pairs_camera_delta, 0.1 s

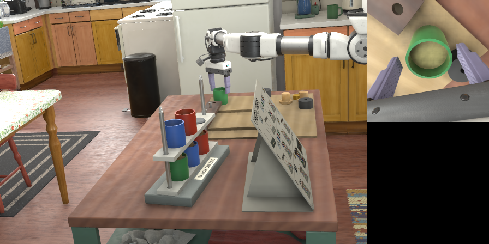R 154 -138 2178, 10 94 32, -64 -18 75, 78. Base. Camera 1501, -10 -94 -31

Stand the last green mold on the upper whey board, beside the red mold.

position x=+1 y=+10 z=+4 rotation rx=+0.1 ry=+0.0 rz=+0.0 | base forward=+0 left=+0 turn_left=+0.0
